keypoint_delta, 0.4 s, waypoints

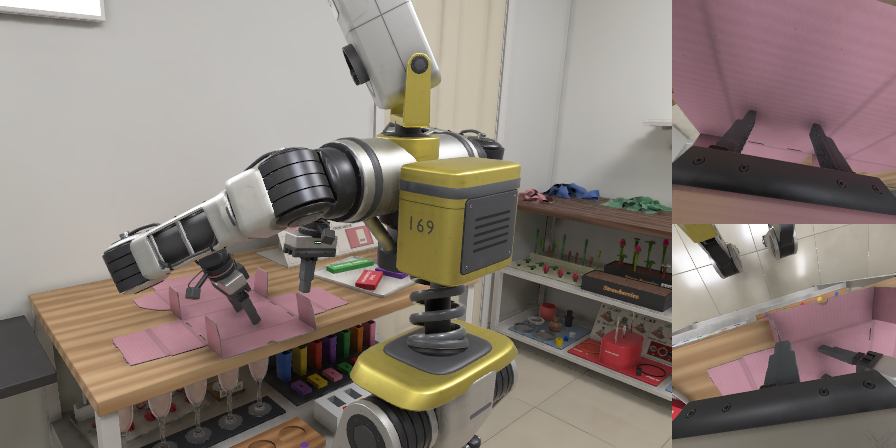R -65 409 1076, -13 99 -10, -79 -17 -59, 0. L -204 487 1112, 36 89 27, -59 0 80, 75. Base. Camera 505, 0 24 97, 100 -1 0

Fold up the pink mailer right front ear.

R527542457527501519527506518 L501514500495502502501502495 B500500500
